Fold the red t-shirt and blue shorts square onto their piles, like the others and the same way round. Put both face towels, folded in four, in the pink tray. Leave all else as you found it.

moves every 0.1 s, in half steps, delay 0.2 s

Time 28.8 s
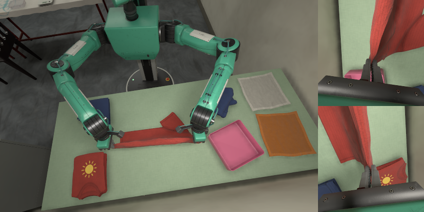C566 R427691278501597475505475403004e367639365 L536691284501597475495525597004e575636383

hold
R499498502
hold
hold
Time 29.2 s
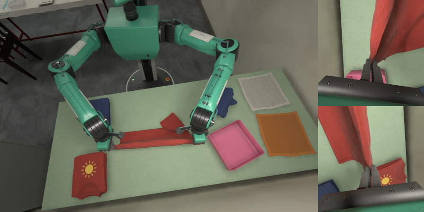C566 R427691277501597474505474404004e368639365 L536691283501597474495526596004e574636382

hold
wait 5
R497498505 L499498504
R498498510 L499498512
R496498519 L498496520
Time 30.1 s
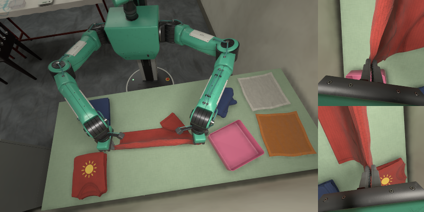C566 R427691277501597474505474403004e368639365 L536691283501597474495526596004e574636382

R498498530 L497496532
R496498537 L495498543
R497500539 L495500545
R497502539 L496500544
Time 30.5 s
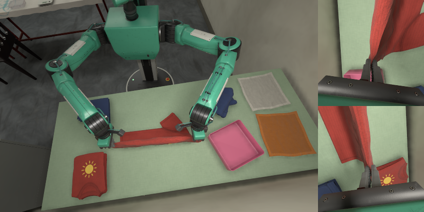C566 R427691281501597474505474404004e365638366 L536691288501597474495526596004e577636384

R498504538 L497502542500498500500e518496520
R498506535498500499500e481490509 L497504539
R496508534497500500500e481492509 L498506538498500499500
R496510534496500499500 L496510537497500500500
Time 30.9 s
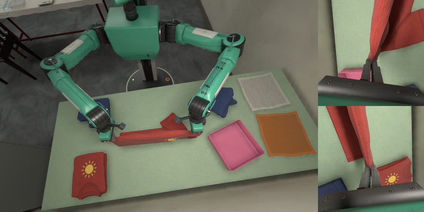C566 R427692289501597474505474404004e359637368 L535692296502596474494526596004e582636390

R497516532496500499500 L498514535496500499500
R497522529496500499500 L496522534496500499500
R495528528496500499500 L498526530496500499500
R497530529496500499500 L497528529496500499500
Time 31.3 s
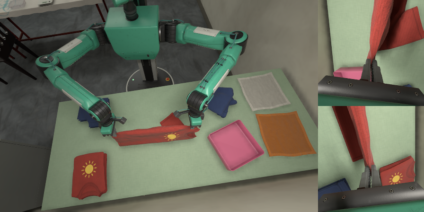C566 R427695295501596471505471404004e354635370 L535695304502596471494529596004e587637394

R497530529496500499500 L498530530496500499500
R497530529496500499500 L497530532496500499500
R497530529494500501500 L497528532494500501500
R495528528493500500500 L495526531493500500500e515508518
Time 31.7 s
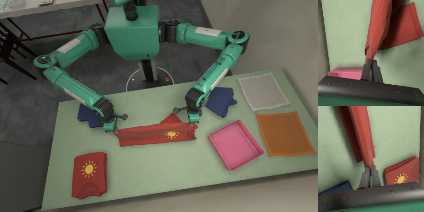C566 R426702301502595468505468405004e350637371 L535702310502595469494531595004e591640398

R495524528493500500500 L498524530493500500500
R497524529493500500500 L497524529494500498500
R497526529493500500500 L498526530494500498500
R497526529494500498500 L498526530493500500500
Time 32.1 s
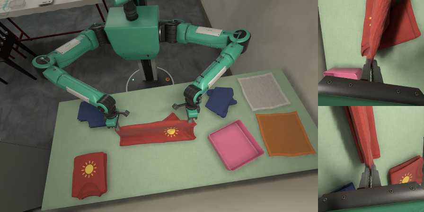C566 R426708306502593464505464407004e346638372 L534708316502593464494536593004e595642403

R497526529494500498500 L498524530493500500500
R497526529493500500500 L497524529493500500500
R497526529493500500500 L497524529493500500500
R497526529493500500500 L497526529494500498500
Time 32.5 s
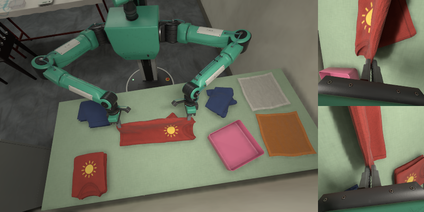C566 R426714312503591459505459409004e343640374 L534714322502591460494541591004e598646407

R497526529493500500500e494506501 L498526530493500500500
R498526528493500500500 L498524530491500499500
R498526528491500499500 L498524528491500499500
R497526529490500500500 L498526528491500499500
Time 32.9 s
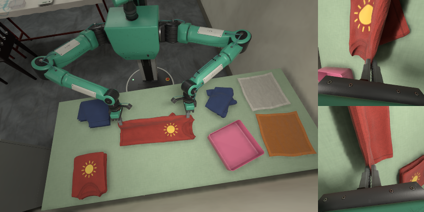C566 R425720318503589455505455411004e341642374 L533719328503589455494545589004e601649410

R494526530490500500500 L497526529490500500500
R497526529490500500500 L497526529490500500500
R497526529491500499500 L498524530491500499500e506512512
R497526529491500499500 L498524530491500499500e506510512
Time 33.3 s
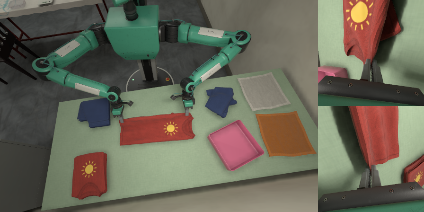C566 R425725324503586449505449414004e339645374 L533725333503586449495551586004e603653414

R495526531493500500500 L498524530493500500500
R497524529493500500500 L497524529494500501500
R497518525 L497518525496500499500
R499514519497502500500 L499512519
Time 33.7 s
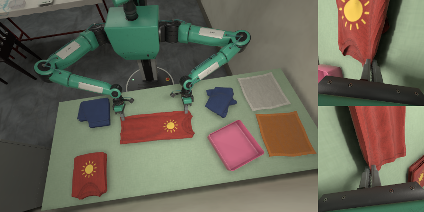C566 R425731330503583444505444417004e338649374 L533731339503583444495556583004e605656417

R498506510 L499506512498500499500
R498502506498500499500
L499498502
hold
